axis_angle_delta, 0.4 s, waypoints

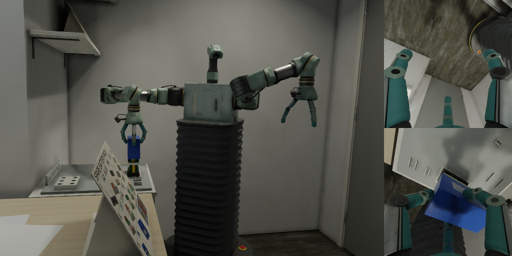R 390 -279 184, -1 0 -100, -84 -54 0, 64, tips 0 -38 144, 35 22 145, -35 21 144. L 330 501 334, 0 0 -100, 0 -100 0, 142, tips 0 82 147, 71 -41 147, -71 -41 147. Base. Camera 1740 537 470, -93 -35 -13, -36 93 3

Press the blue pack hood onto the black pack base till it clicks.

right position: 0.2 -0.1 -0.1; rotation: -0.34 0.93 0.14 0.1; gripper: 4.9; thumb: 0.0 1.2 -0.3; index: -2.2 -1.1 -0.7; middle: 2.3 -0.9 -0.7
left position: 0.0 0.0 0.0; rotation: 0.98 0.17 -0.09 0.1
base: 0.0 0.0 0.0
